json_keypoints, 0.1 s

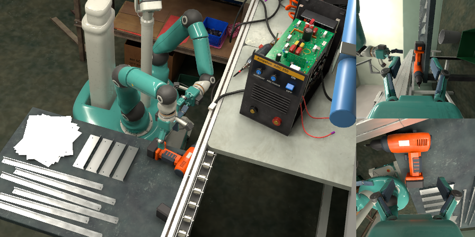R 299 -471 812, 8 -2 -100, -25 -97 0, 96. L 278 -242 730, -33 -94 0, 0 0 -100, 72. Camera 581 -1707 2342, -13 66 -74, 96 27 6
{"right": {"points": [289.1, -468.3, 931.8, 313.4, -414.7, 812.2, 284.6, -527.0, 812.2]}, "left": {"points": [317.5, -128.9, 730.3, 277.6, -242.0, 684.0, 277.6, -242.2, 776.0]}}

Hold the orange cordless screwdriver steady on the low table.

{"right": {"points": [289.4, -468.4, 914.1, 313.6, -414.7, 794.5, 284.8, -527.1, 794.6]}, "left": {"points": [317.6, -128.9, 712.8, 277.8, -242.0, 666.5, 277.8, -242.2, 758.5]}}
